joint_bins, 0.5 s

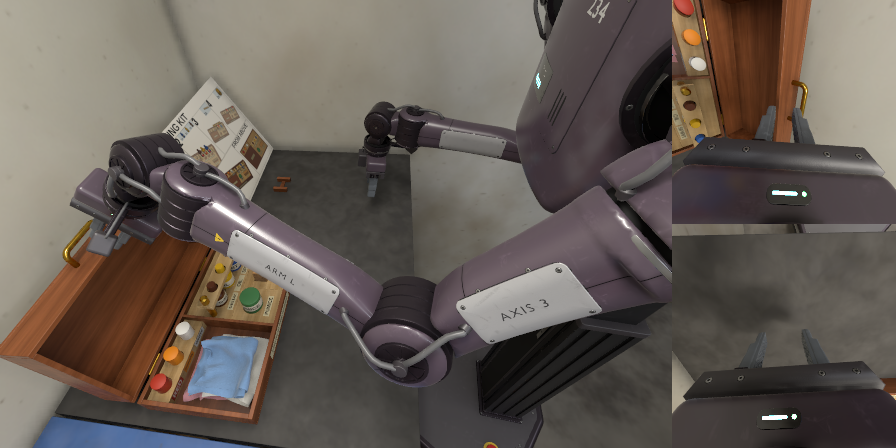R joints -16 -4 10 110 1 -89 -21, 383 -275 889, 9 1 -100, -16 99 -1, 50. L joints 38 9 -17 78 -8 -69 -60, 746 183 1129, 70 7 -71, 70 6 71, 24. Torso joints 886. Base. Camera 301 431 1508, 18 -65 -74, -98 -21 -5

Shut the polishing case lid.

127 128 128 129 128 128 128 116 158 120 122 79 130 146 127 55 128 128 128 128
